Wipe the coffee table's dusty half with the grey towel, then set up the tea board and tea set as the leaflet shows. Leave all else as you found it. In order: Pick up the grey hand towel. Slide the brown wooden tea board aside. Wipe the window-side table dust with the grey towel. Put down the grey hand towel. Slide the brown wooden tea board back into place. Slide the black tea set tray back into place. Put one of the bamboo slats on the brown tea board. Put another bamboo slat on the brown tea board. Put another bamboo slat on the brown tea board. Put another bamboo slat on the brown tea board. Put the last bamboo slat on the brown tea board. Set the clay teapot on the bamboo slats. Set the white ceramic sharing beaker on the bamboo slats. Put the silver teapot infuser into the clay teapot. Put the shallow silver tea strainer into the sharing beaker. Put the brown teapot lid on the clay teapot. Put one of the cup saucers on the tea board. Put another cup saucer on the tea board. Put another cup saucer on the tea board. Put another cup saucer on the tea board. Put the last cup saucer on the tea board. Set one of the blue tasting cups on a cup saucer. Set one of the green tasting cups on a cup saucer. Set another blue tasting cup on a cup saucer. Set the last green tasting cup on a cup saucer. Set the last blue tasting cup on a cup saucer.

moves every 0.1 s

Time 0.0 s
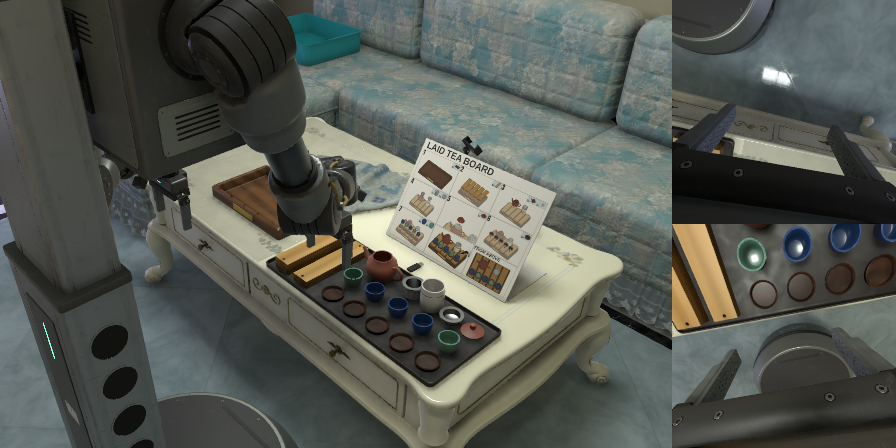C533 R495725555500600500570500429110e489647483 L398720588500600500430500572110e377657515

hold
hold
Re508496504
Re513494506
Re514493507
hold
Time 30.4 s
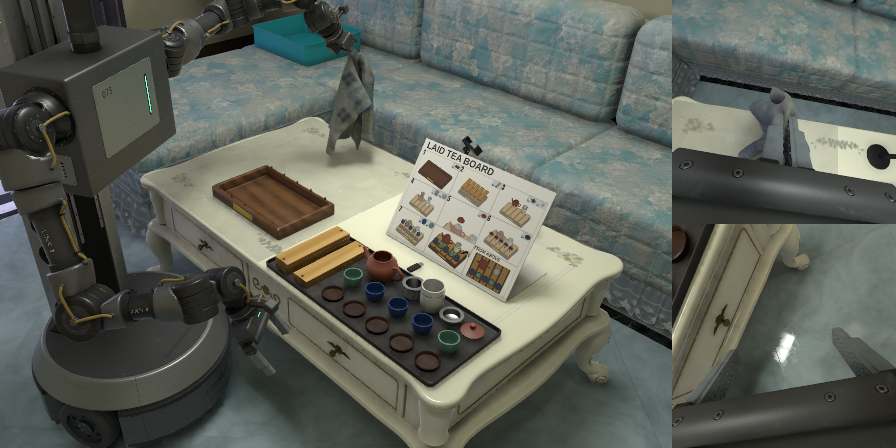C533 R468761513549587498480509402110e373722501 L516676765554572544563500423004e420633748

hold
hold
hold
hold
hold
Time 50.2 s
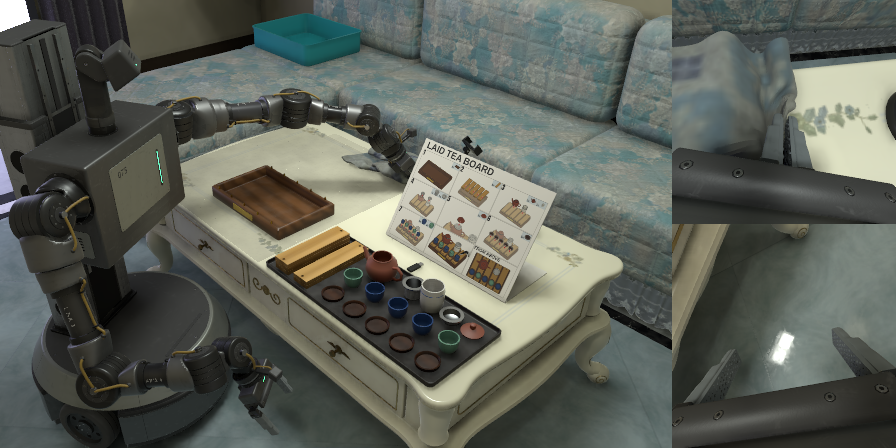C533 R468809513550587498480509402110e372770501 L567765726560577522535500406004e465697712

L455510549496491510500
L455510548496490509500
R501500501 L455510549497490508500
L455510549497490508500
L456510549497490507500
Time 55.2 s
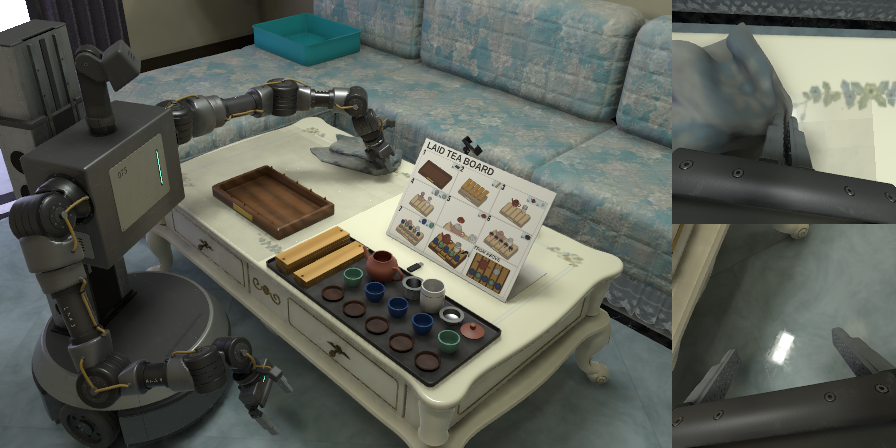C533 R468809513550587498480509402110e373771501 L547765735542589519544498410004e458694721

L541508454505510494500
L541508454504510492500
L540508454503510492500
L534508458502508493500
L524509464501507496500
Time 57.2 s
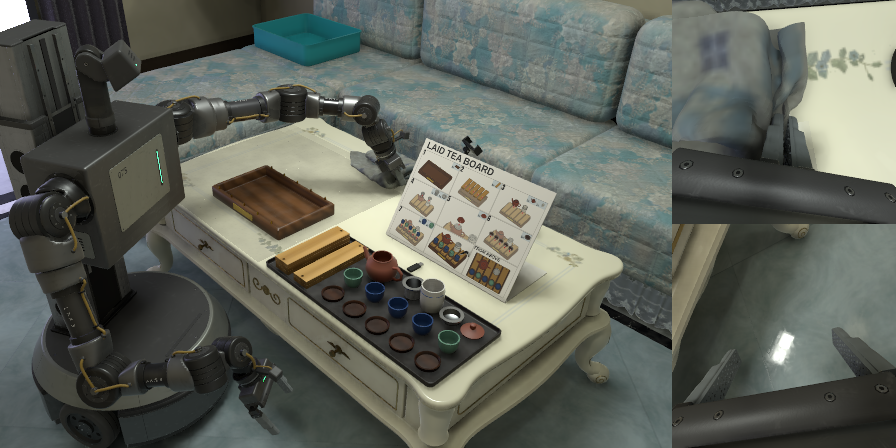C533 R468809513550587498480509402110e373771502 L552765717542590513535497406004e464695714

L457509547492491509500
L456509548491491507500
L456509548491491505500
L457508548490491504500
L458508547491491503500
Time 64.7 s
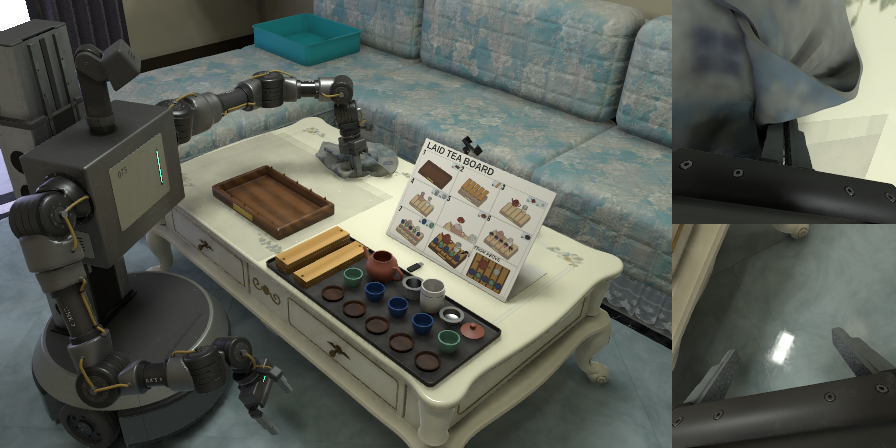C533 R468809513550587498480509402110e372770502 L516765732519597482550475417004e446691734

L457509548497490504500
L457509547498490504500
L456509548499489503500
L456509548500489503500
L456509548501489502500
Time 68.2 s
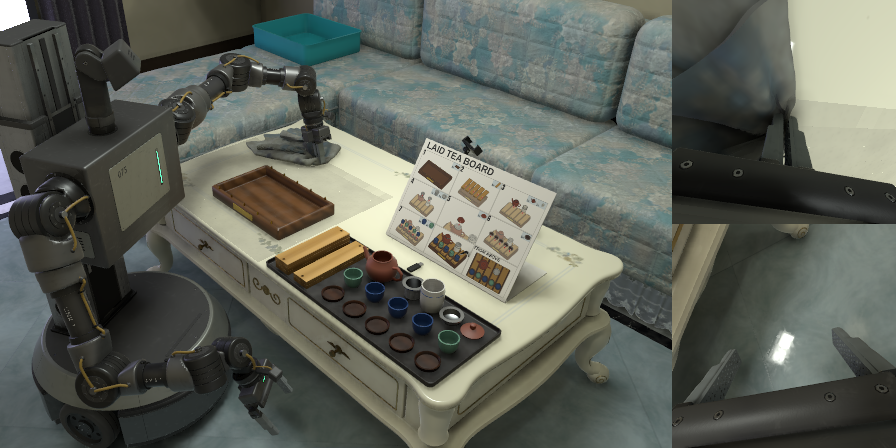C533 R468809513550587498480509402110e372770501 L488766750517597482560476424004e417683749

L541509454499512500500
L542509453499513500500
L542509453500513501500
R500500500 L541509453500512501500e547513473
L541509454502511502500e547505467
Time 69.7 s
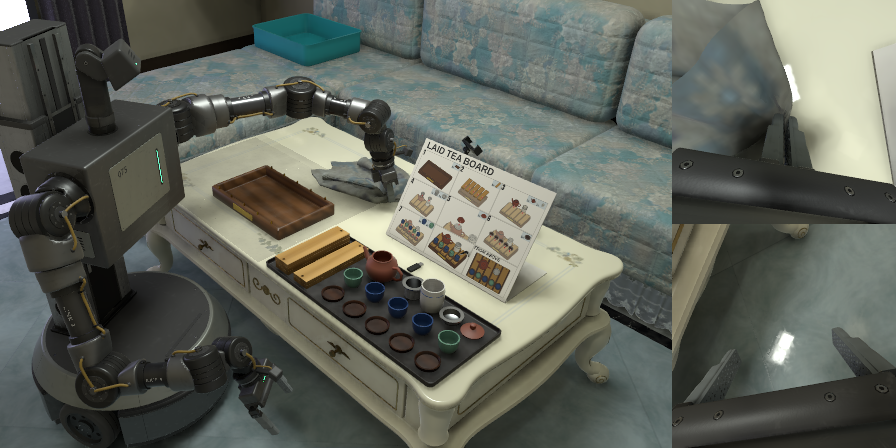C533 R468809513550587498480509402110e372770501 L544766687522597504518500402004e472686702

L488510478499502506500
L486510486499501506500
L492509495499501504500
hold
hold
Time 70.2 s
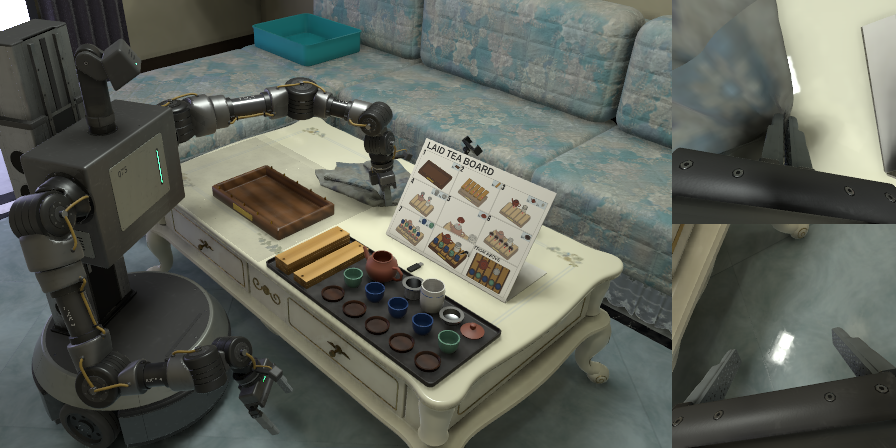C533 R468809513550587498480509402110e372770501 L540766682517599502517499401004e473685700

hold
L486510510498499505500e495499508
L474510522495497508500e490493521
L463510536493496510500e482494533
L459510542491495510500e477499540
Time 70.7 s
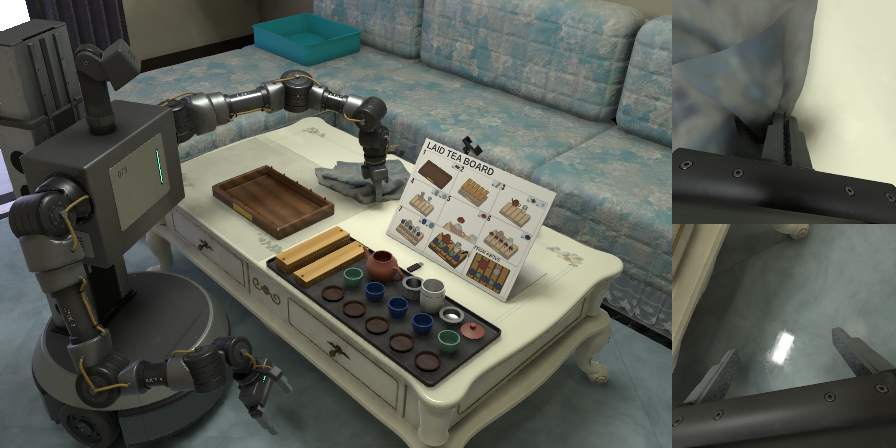C533 R468809513550587498480509402110e372770501 L531766691509600496521494402004e470682707

L457509545491494507500
L457509547491494503500
L457509547492493500500
L457508546492493499500
L458508546493493498500
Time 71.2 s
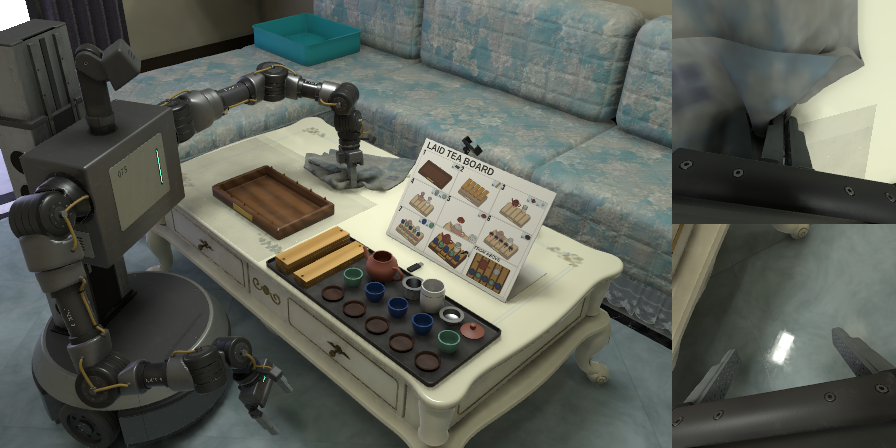C533 R468809513550587498480509402110e372770501 L511766712509598482531480407004e449684731

L458508546494493497500
L458508546497492498500
L457508546499492499500
L457508547501492500500
L457508547501492500500
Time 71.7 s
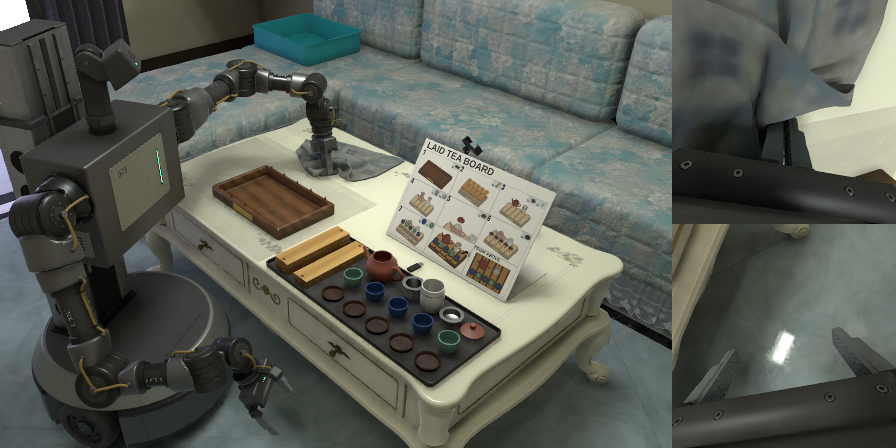C533 R468809513550587498480510402110e372770501 L492766734516597480542475413004e423687747

L457508547501492501500e456507514
L456509548501492501500e457505512
L457509547501493500500e458499510
L457509547502493500500e460491507
L457508548502492501500e465489507
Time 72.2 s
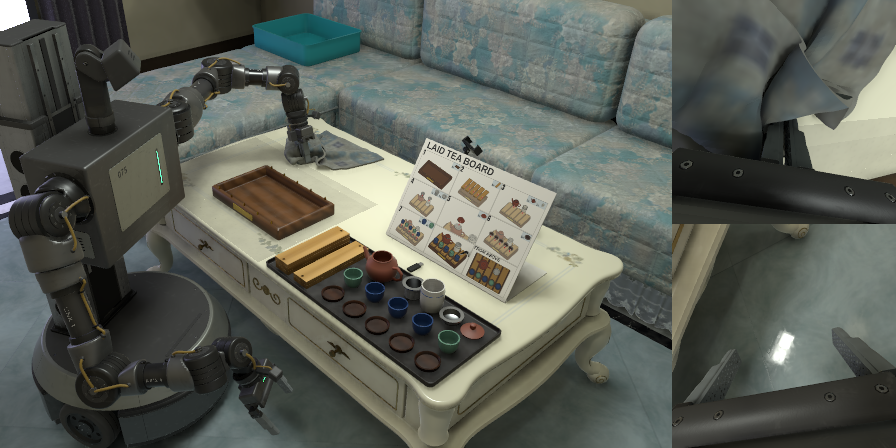C533 R468809513550587499480510402110e372770501 L472766756520597483551475418004e402687752

L457508549502492501500
L456509549504493502500
L455509549505493505500
L456509548506493507500
L456510549506493508500
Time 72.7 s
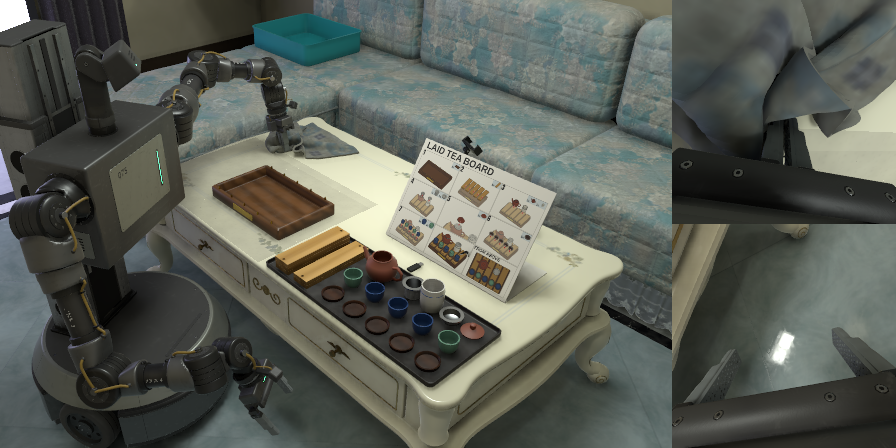C533 R468809513550587499480510402110e373770501 L451766779517598491561482423004e391682753

L455510550507494508500e496496500
L455510550509494509500e498498500
L456510550512494508500
L457509547513494507500
L461509533509496506500
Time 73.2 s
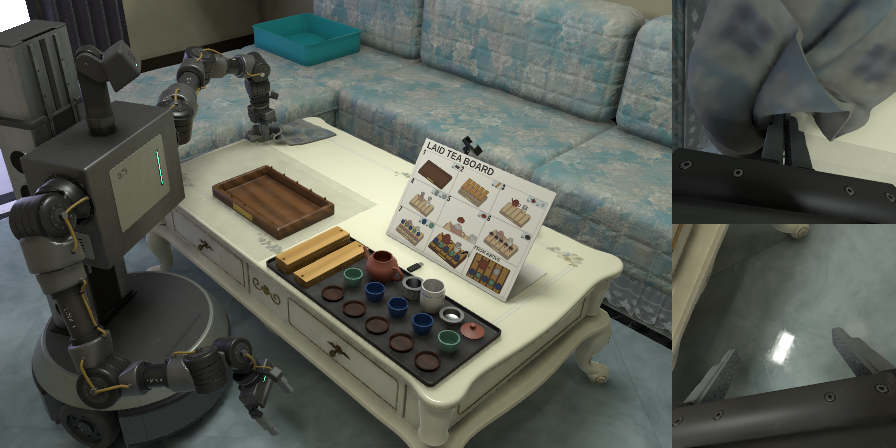C533 R468809513550587499480510402110e373771501 L431766801507600507569501428004e388679753

L468509515503498505500
L478509495497499504500
L489510480492501503500
L508509468491503500500
R500500500 L526509460493505496500e495507500
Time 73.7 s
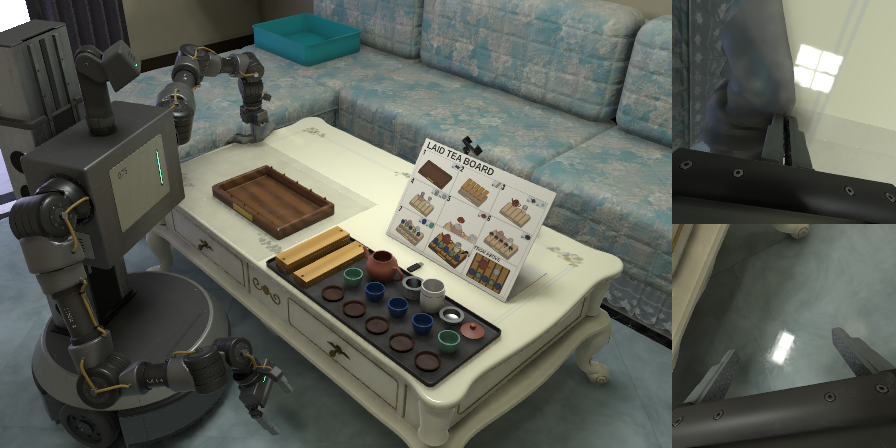C533 R468809513550587499480510402110e373771501 L426766795504600501568498427004e383677753

L539509454494507493500e494512500
Re499499499 L543508452494507492500e496513501
L543508452494508492500e501514500
L543508452493508492500
L543507453493508493500
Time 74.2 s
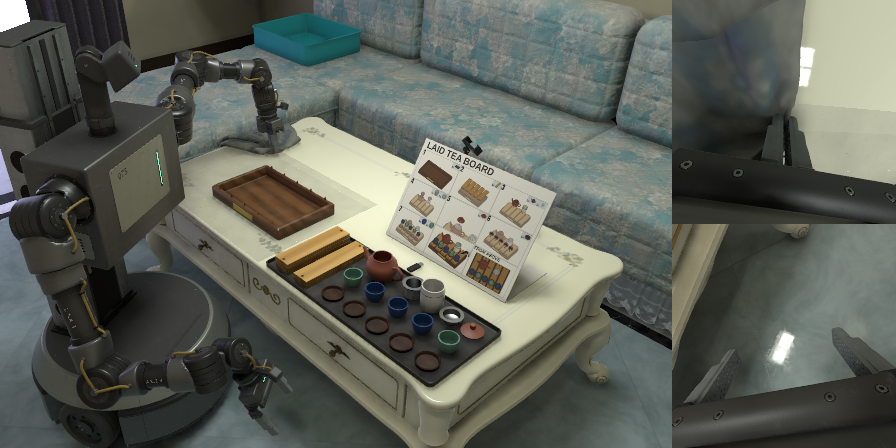C533 R468809513550587499480510402110e373771501 L446766772516598492558484420004e381682753

L544507452493508494500
L543507453495508496500
L541508454497508498500e529508499
L541508454498509500500e536508499
L541508454498509500500e539507498
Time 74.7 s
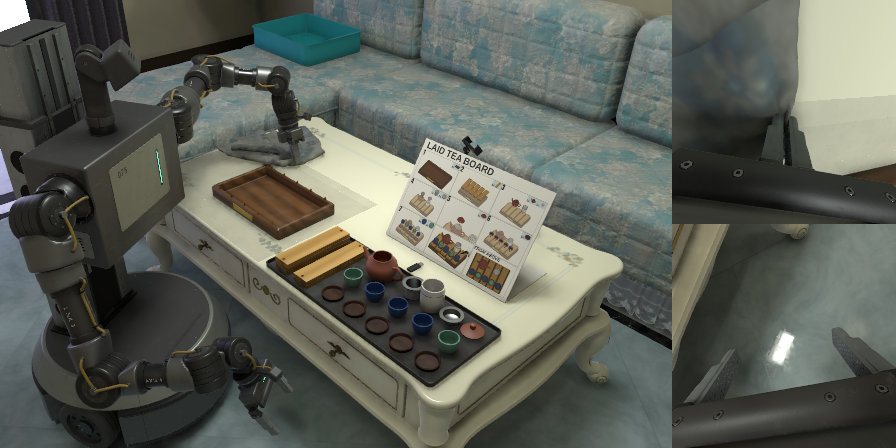C533 R468809513550587498480509402110e372770501 L467766749518597484546477414004e394685753

R500501501 L540508456499508500500
L539508456499508500500
L540508455499509501500
L541508454499509501500
L541508454499508501500
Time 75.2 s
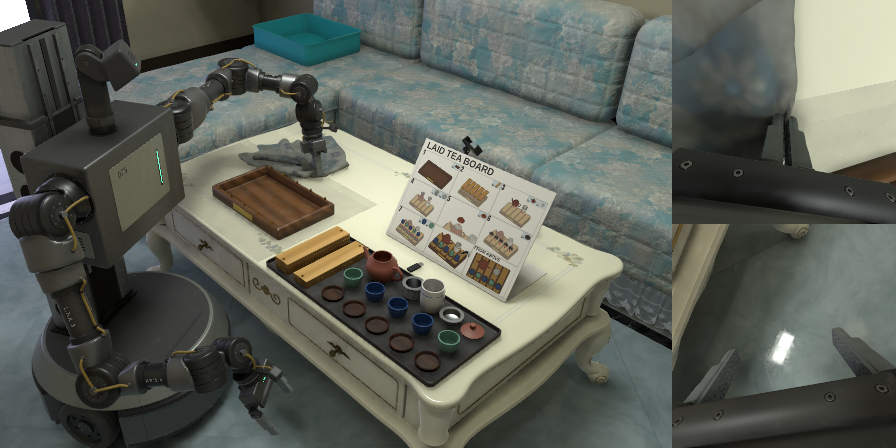C533 R468809513550587498480509402110e372770501 L487766727514597481534477409004e416686749

L541508454499508501500
R500500500 L540509454500508502500
L540509455503509503500e555501470
L539509456505508503500e555499465
L540510456507508504500e558498457
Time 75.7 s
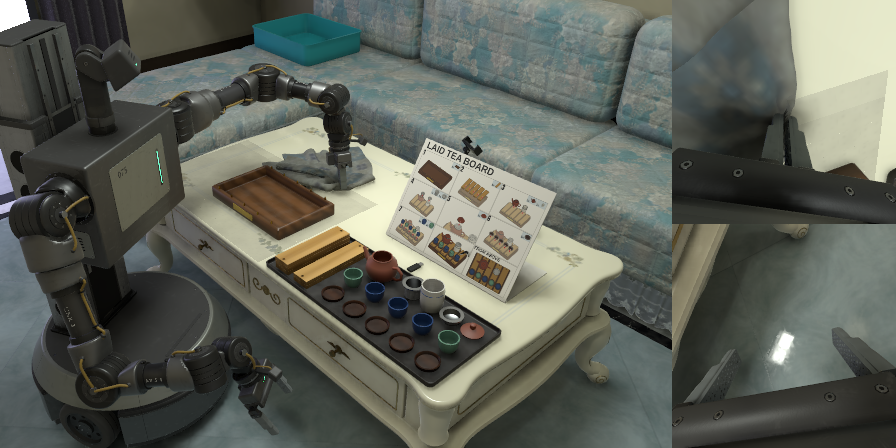C533 R468809513550587498480509402110e372770501 L507766705507598483523482404004e442687736

Re500500500 L538510456507507504500e556494452
L539510456508507504500e555488446
L538510457508507503500e549487441
Re500501500 L538510459508507501500
R501501501 L535510465508506499500
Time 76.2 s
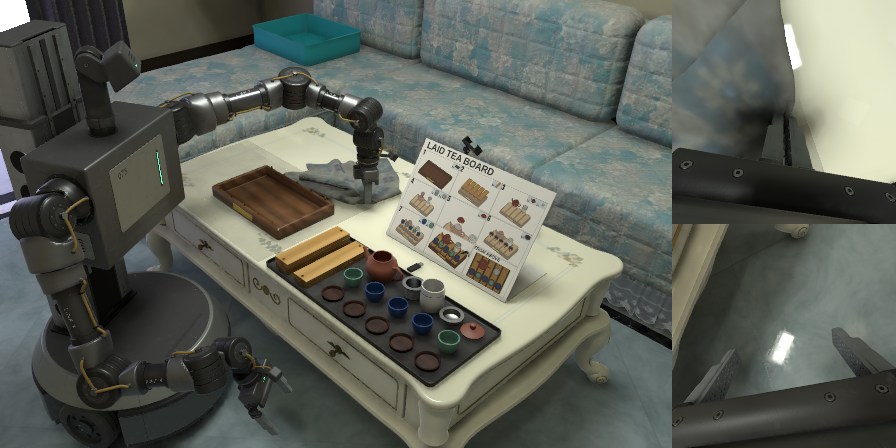C533 R468809513550587498480509402110e373771502 L526766684502600496513495401004e468681709

L530509476506504496500
L524506500504500493500
L520503523501496492500
L517499540499493491500
L516496545499491490500
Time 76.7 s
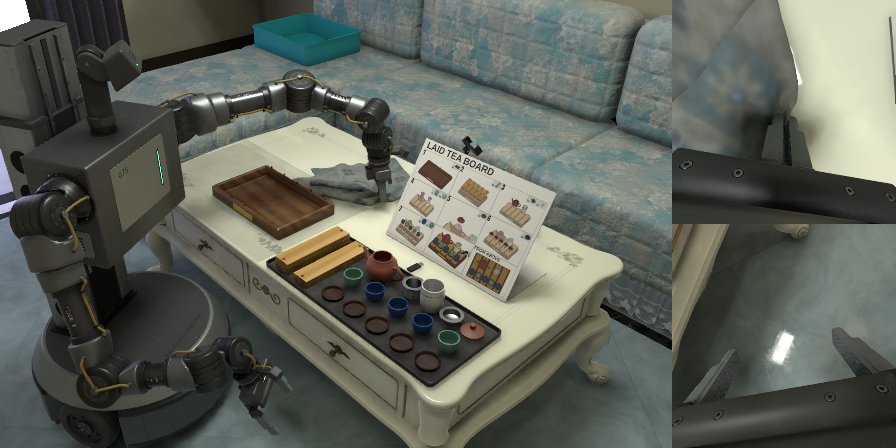C533 R468809513549587498480509402110e373771501 L537765690513599499517497402004e471681703

L516493546500491489500
L515493542501491490500
L510495527501494493500
L504498511
hold
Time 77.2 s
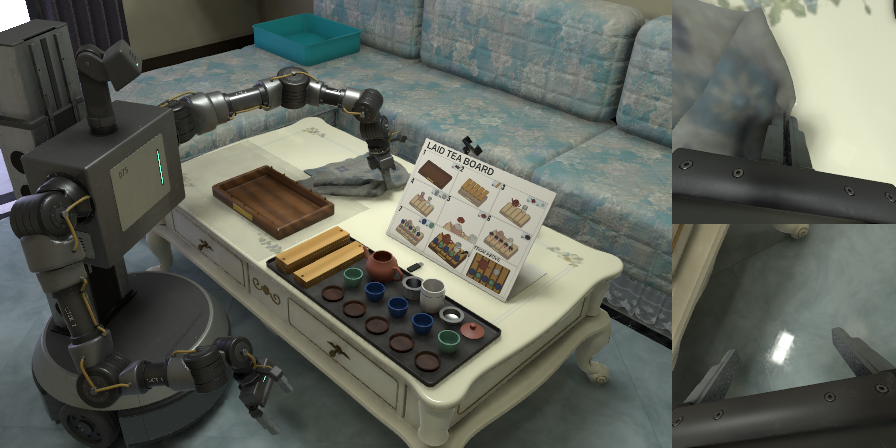C533 R468809513549587498480509402110e373770501 L542763704525597502526495404004e466681712

hold
hold
R500499500 L500499500
R500496500e500495499 L500496500e501495499
R500491500e500490499 L500491500e501490499
R500485499e499485499 L500485499e501485499
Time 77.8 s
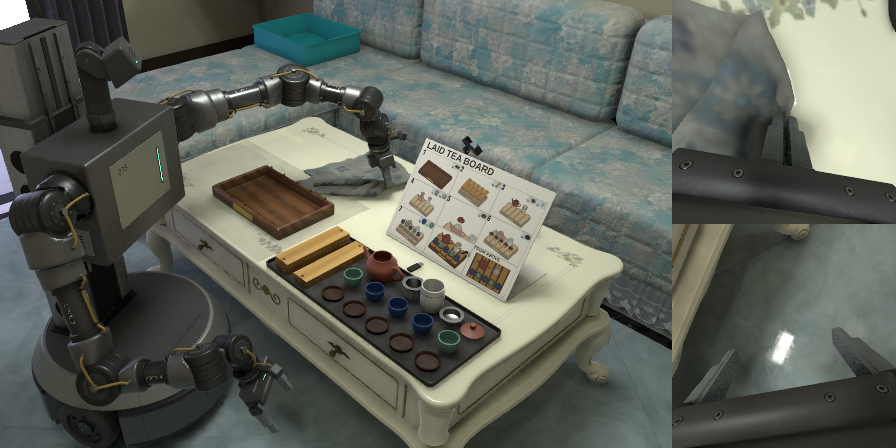C533 R468807513549587498480509402110e373769501 L542760704525597502526495404004e466679712

R500481500e499481500 L500481500e500481499
R500477500e500478501 L500477499e501477499
R499473500e502477502 L500473499e500475499
R499472499e503477503 L500472499e500475499
R500475499e502477501 L500474500e500477500
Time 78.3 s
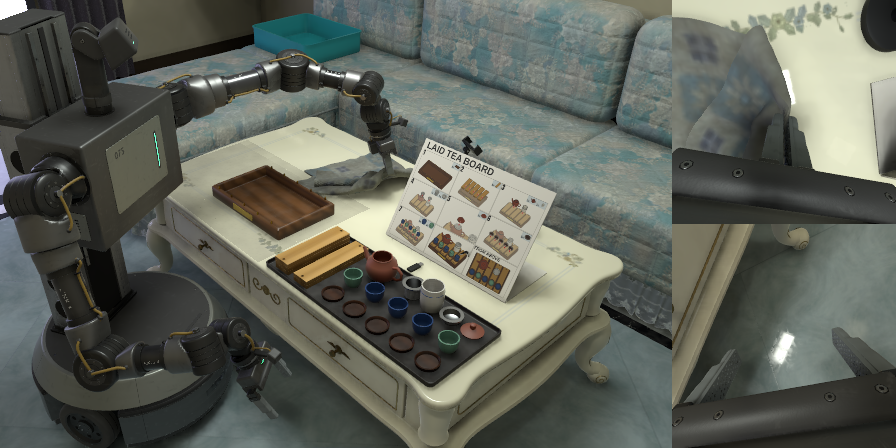C533 R468794513550587498480509402110e373758502 L542748704525597502526495404004e466668712

R500478500e500478500 L500478501e500478499
R500478500e500478500 L500478500e500478499
R500477500e500478501 L500477500e500477499
R500476500e501477501 L500476500e500477500
R500478500e500477499 L500478500e500478500
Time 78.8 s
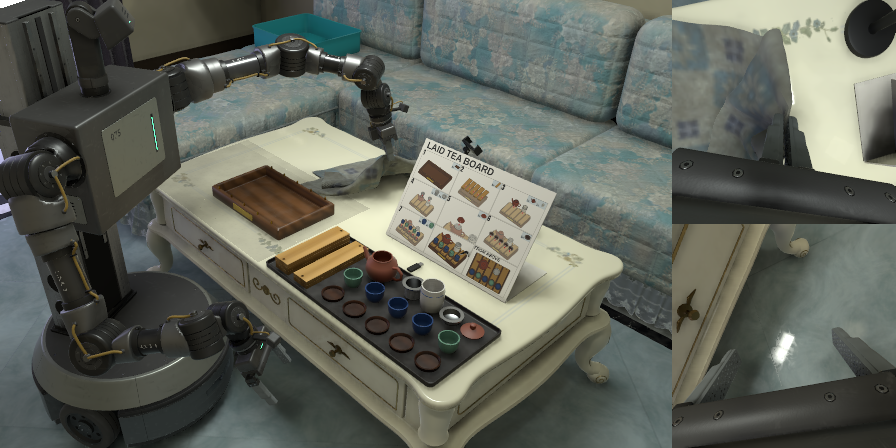C533 R468783513549587498480509402110e374747502 L542736704525597502526495404004e466656712

R500478500e500478500 L499478500e500478500
R500479500e499478500 L500479500e500478500
R500477500e500477500 L500477500e500477499
R500478501e500477499 L499478501e500478500
R500478500e500478500 L499477501e500478500
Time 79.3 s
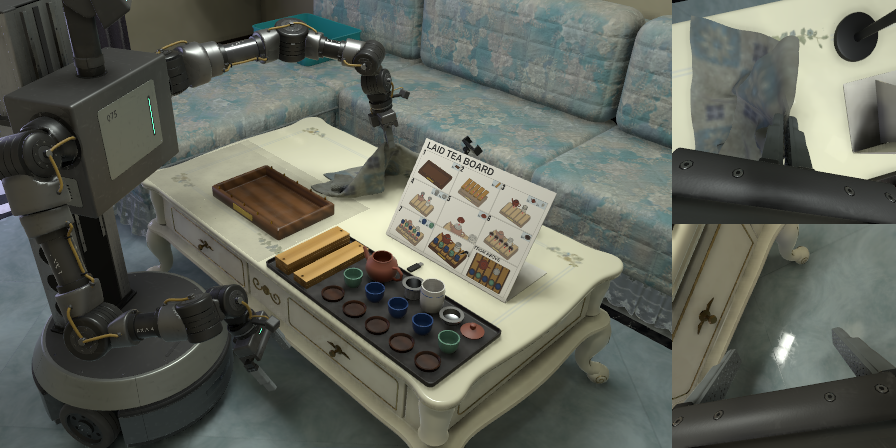C533 R468772513549587498480509402110e374735502 L542725704525597502527495404004e466645712

R500479500e499478500 L500478501e500479500
R500478500e500478500 L500478500e501478499
R500478500e500478500 L500478499e501478499
R500477500e500478500 L500477499e500478499
R500477500e500478500 L500477500e500478499
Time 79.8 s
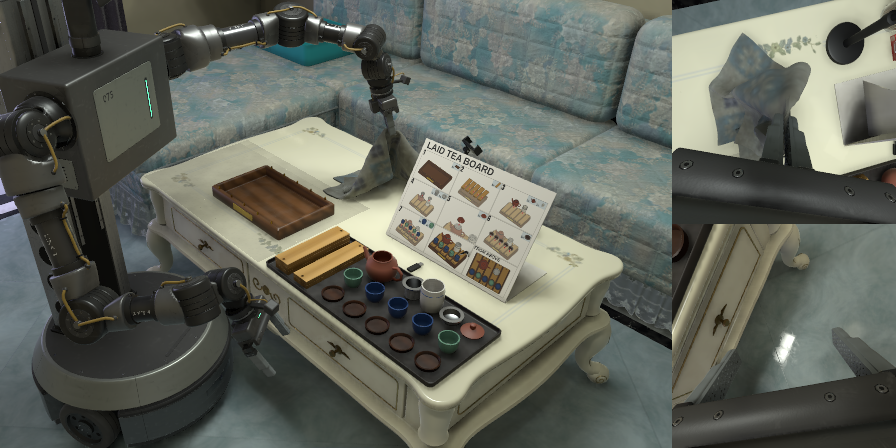C533 R468760513549587498480509402110e374724502 L542714704525597502526495404004e466634712

R500478500e500478500 L500478500e500478500
R500478500e500478500 L500477500e500477500
R500478500e499478499 L499478500e500478500
R500479500e499478499 L499478500e500478500
R500481500e498478498 L500480500e501479499
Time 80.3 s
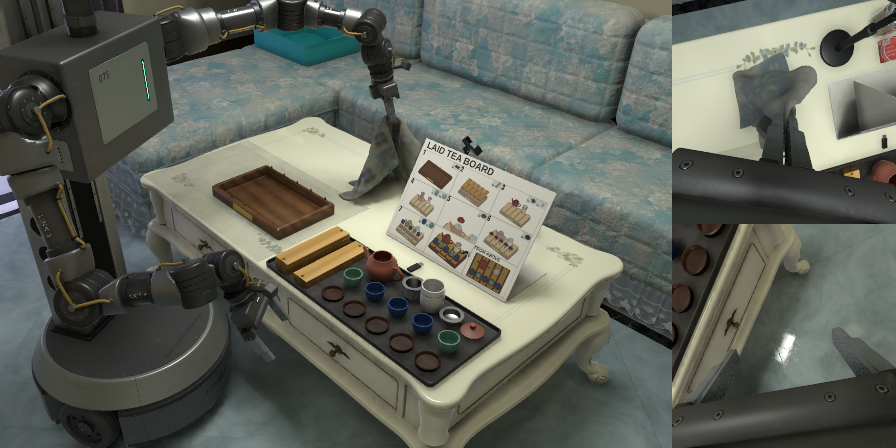C533 R468749513549587498480509402110e374713502 L542703704525597502526495404004e466623712

R499484500e496478496 L500484500e501481499
R499489499e497484497 L500489500e501487499
R499494499e498492499 L500494499
R500499500 L500498500
hold
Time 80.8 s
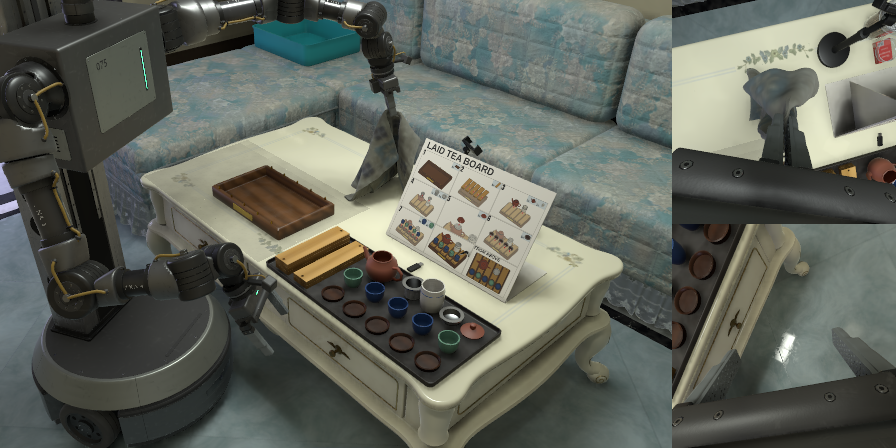C533 R468746513549587498480509402110e372707501 L542699704525597502526495404004e466617712

hold
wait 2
L500499499
hold
hold
L500499501
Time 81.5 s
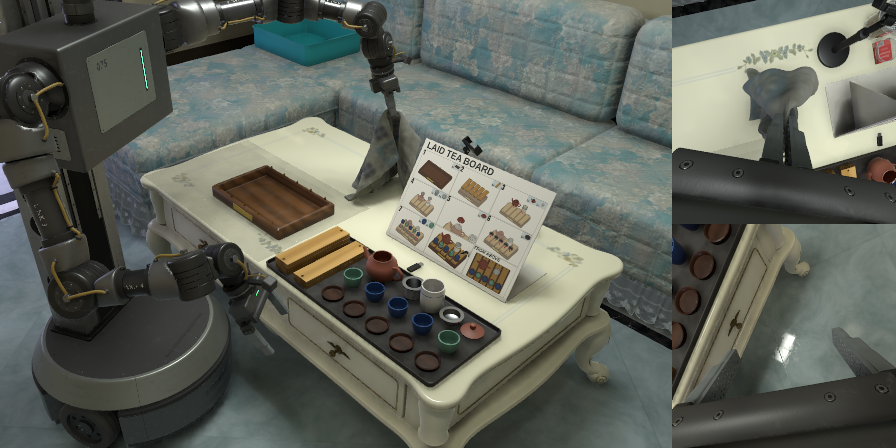C533 R468746513549587498480509402110e372707501 L542699704525597502526495404004e466617712

hold
hold
hold
hold
L500498501502499497500
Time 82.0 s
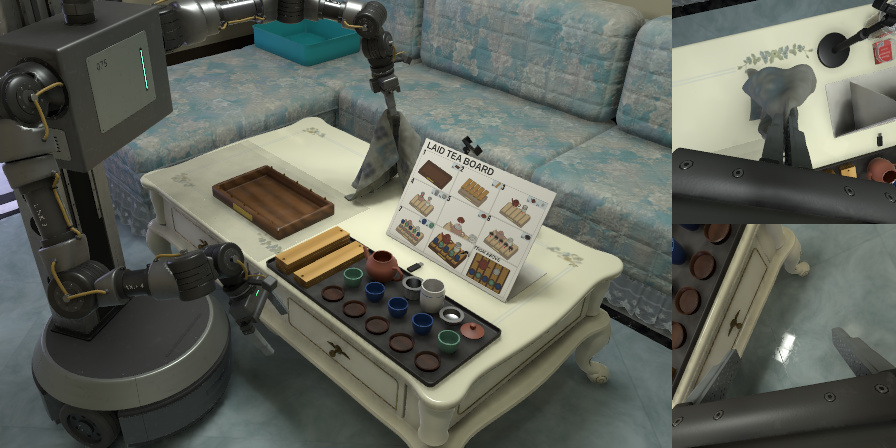C533 R468746513549587498480509402110e372707501 L542699704525597502526495404004e466617712

L501497501503499493500
L502496502505500488500
L503494502507500484500
L503493502508499482500
L503491501508499482500
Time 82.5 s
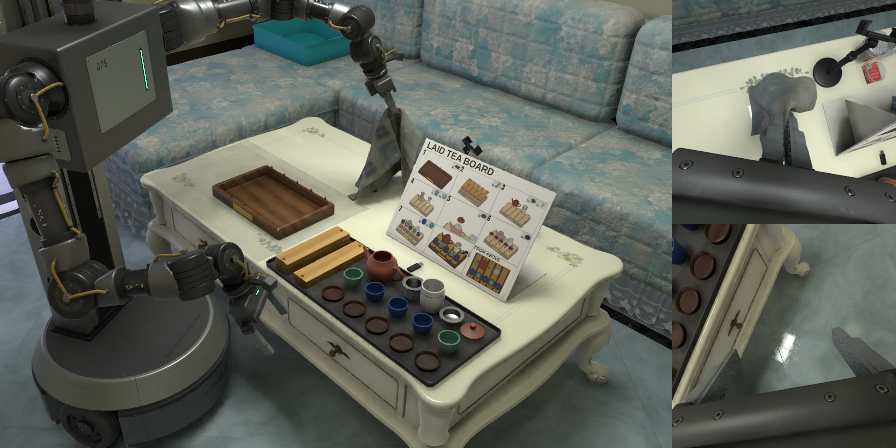C533 R468746513549587498480509402110e372707501 L543697705544589511527499404004e459618721

L501483502506499484500
L498473503504498487500
L494459505502497491500
L491453505500496496500
L487465502497495504500
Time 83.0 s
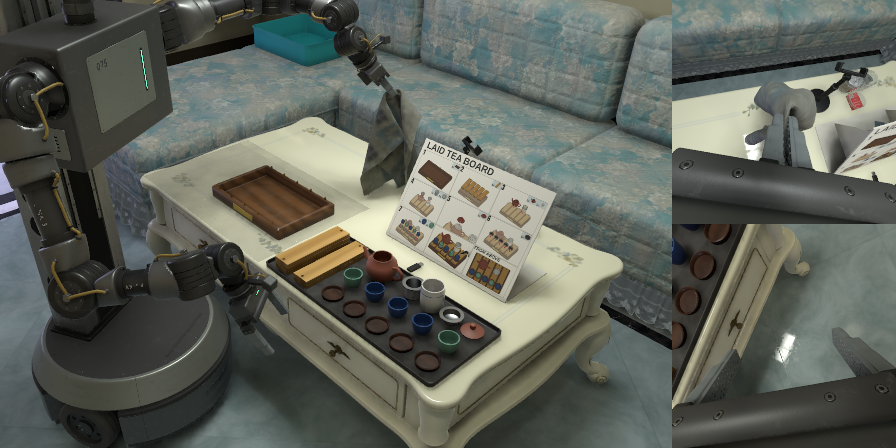C533 R468746513549587498480509402110e372707501 L542682707561577518530499405004e451616729

L484489498494496512500
L485519493494497517500
L487540492494498518500
L489553492495499515500e516510485
L492556495497500509500e512513489
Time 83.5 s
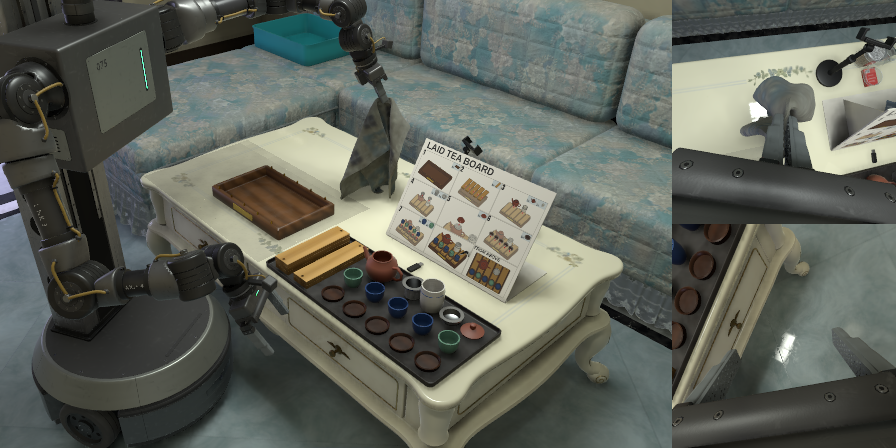C533 R468746513549587498480509402110e372707501 L535691704539591513534498406004e456616724

L496558498499500502500
L501557501501500496500
L504557505501500494500
L508556508501500495500
L512554511502499495500
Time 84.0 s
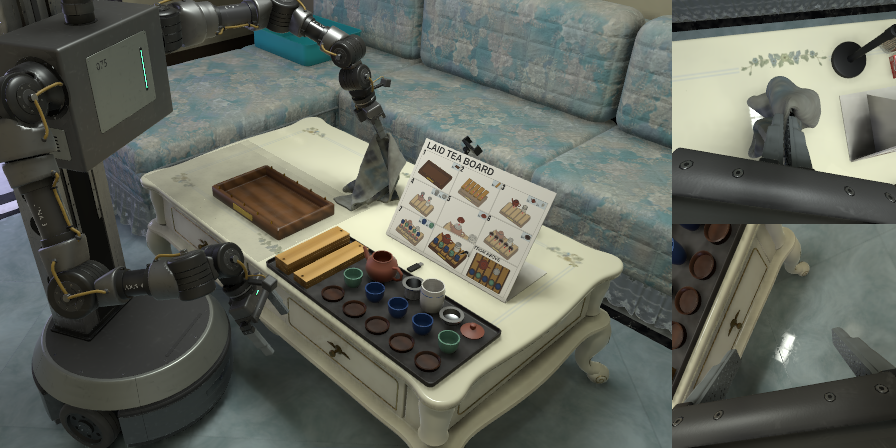C533 R468746513549587498480509402110e372706501 L536720705541590513534498406004e459628721

L515554512502499495500
L518551514503500494500
L518547517503499493500
L518540517503499492500
L516533516503499492500
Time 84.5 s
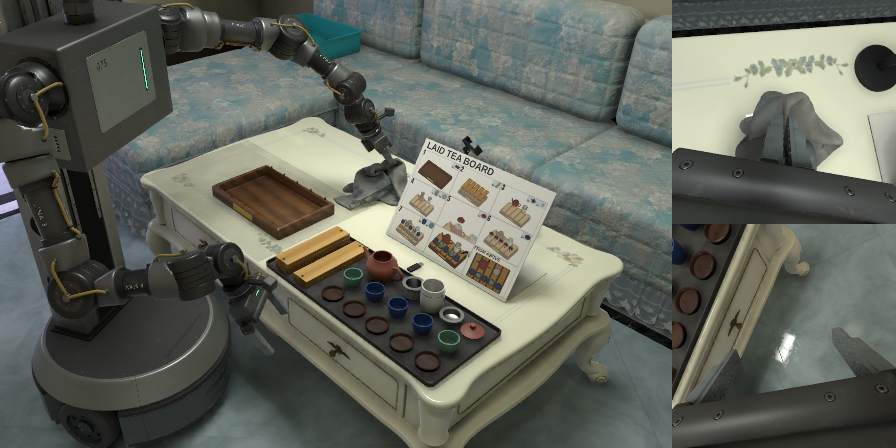C533 R468746513549587498480509402110e372706501 L544746712549585517535498406004e463645711

L514527513503500494500
L511520510503500495500
L508511505
L503504502
L501500500
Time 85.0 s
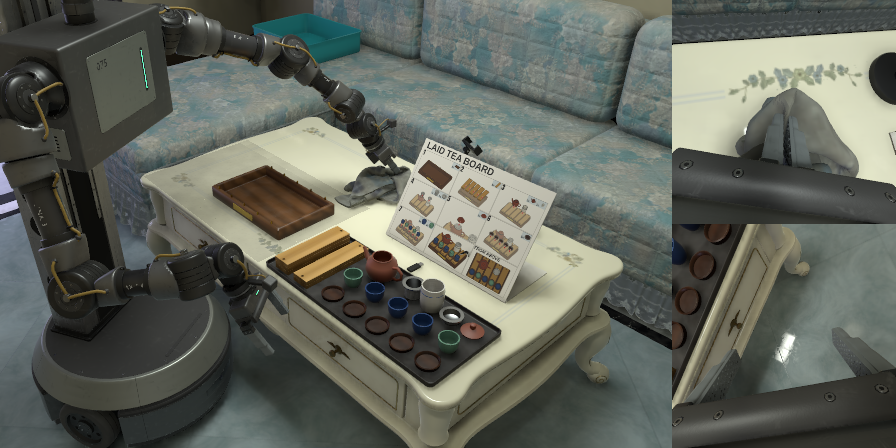C533 R468746513549587498480509402110e372706501 L549754716555581520535499406004e464655704

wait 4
L500500501
hold
L500500501
hold
hold
L500499501500499500540
L500499501500499500540
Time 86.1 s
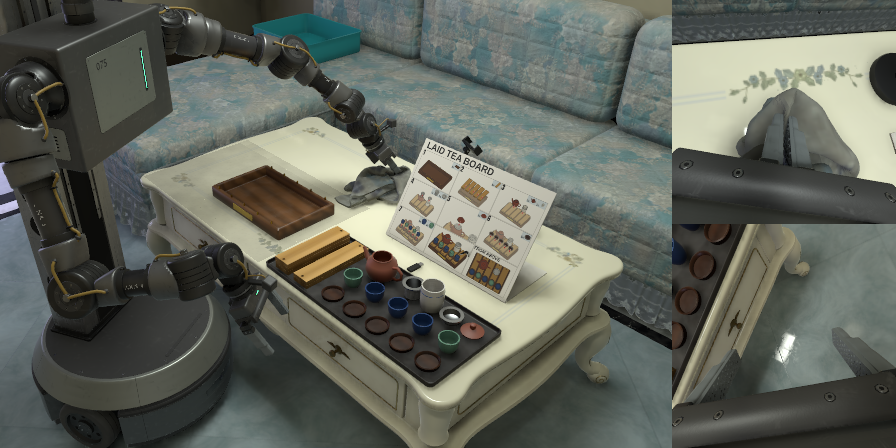C533 R468746513549587498480509402110e372706501 L549754717555581520535499406004e464655704

L500499501500500500540
L500499500500500500540
L499498500500500500540
L500497500500500500535
L500489500
